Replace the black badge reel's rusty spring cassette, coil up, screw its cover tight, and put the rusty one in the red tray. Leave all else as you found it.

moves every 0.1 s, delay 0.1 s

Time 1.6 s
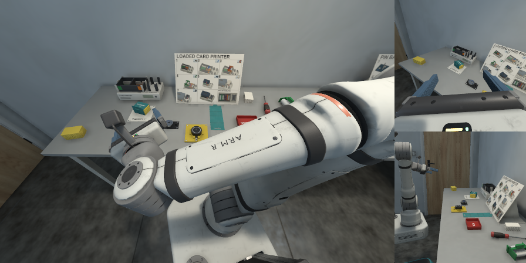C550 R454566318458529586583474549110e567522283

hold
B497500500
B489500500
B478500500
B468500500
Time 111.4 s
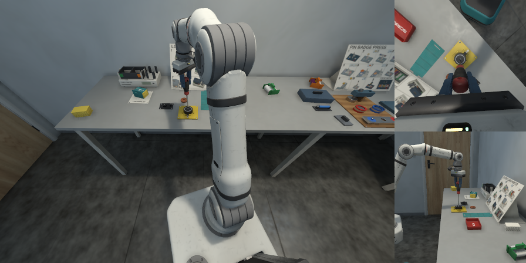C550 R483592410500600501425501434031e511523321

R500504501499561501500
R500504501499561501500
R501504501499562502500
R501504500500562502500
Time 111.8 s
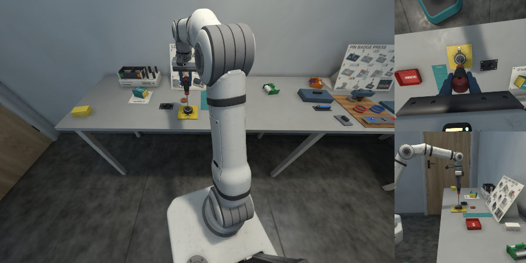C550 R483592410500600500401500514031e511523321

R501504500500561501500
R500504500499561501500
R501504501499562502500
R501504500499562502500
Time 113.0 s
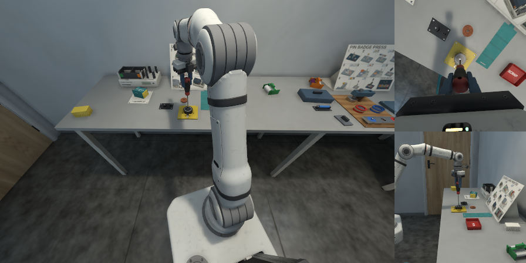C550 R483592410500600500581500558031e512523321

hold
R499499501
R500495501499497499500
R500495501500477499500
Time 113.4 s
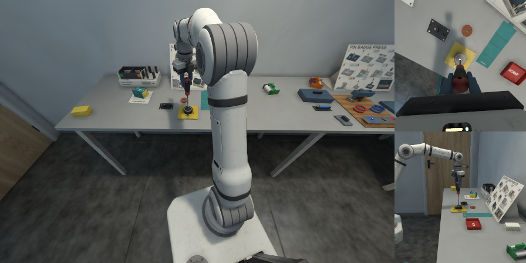C550 R483592410500600500582500558031e512523320

R500497500500454499500
R500499500500442499500
R500500501500440499500
R500500501501440499500
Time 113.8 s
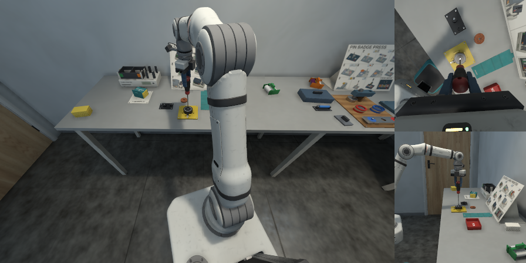C550 R483591410500600500530500595031e512523321

R499499501501440499500
R499499500500440499500
R499500500500440499500
R499500500500440499500
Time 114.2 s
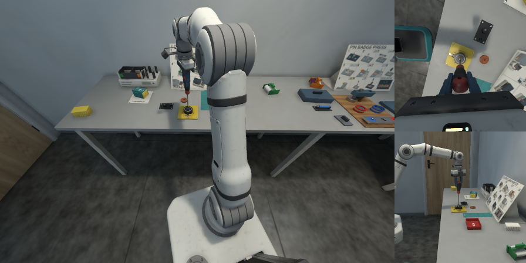C550 R483591410500600500447500585031e511523321

R499500499500440499500
R499500499500440498500
R500500500501440499500
R500499500501440499500
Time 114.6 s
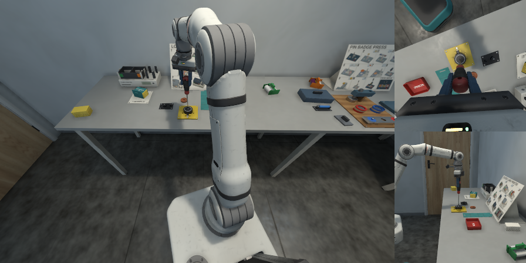C550 R483591410500600500401500515031e511523321

R500499499500440499500
R499500498500439498500
R500500499501439498500
R500500499501440499500
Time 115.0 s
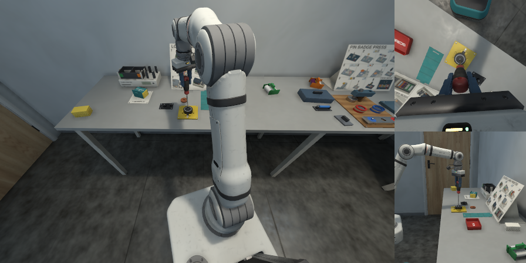C550 R483591410500600500425500434031e511523321

R500499499500440499500
R501500499500440499500
R501500499501440499500
R501500499501440499500
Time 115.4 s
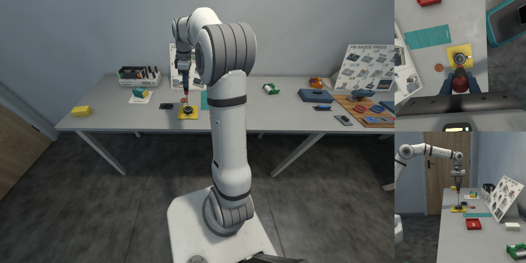C550 R483592409500600500501500400031e511523320

R501500499501444498500
R501503500500464499500
R500506500500489500500
R500505500500521501500
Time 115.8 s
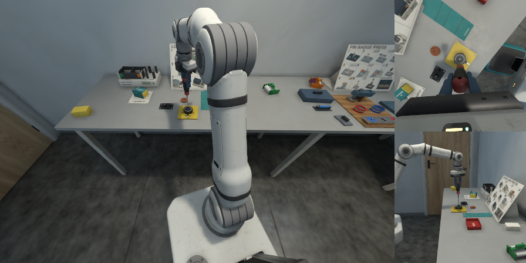C550 R483592409500600500561500421031e512523320

R499504500500546501500
R499504501499559501500
R499504501499561501500
R499504501499561501500
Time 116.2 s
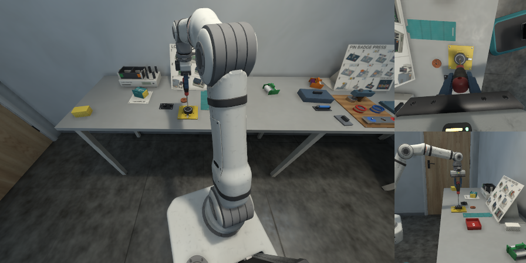C550 R483593409500600501502501400031e511523320

R500504501499561501500
R500504501499561502500
R500504501499562502500
R500504501499562501500
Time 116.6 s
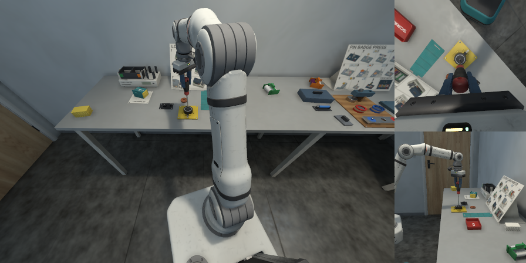C550 R483593410500600501425500434031e511523320

R500504501499561501500
R500504501499561502500
R501504501499561502500
R500504501499561501500
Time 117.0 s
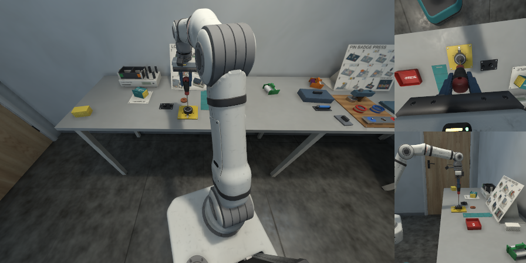C550 R483593410500600500401500514031e511523321

R500504500499562501500
R501504500500562502500
R501504500500561502500
R501504500499561502500
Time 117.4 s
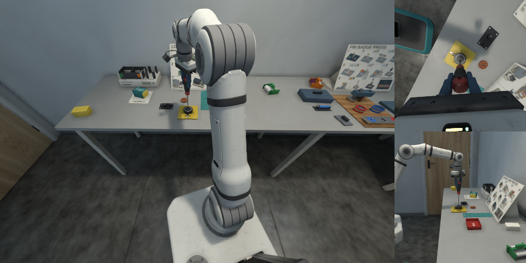C550 R483593410500600500447500585031e511523321

R500504500499561501500
R500504500499562501500
R500504499500562501500
R500504499500561502500
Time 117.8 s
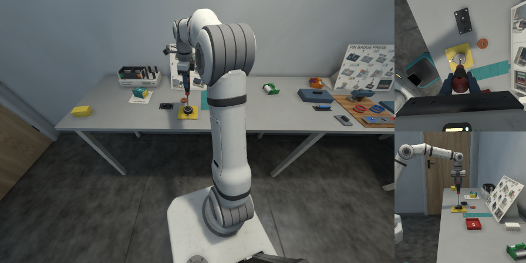C550 R483593410500600500530500595031e511523321

R500504499500557502500
R500504500499537501500
R500504501499516500500
hold
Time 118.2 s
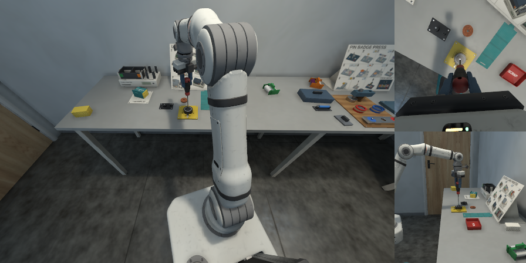C550 R483593410500600500581500558031e512523320

R500504500500501500500
hold
hold
R500499501
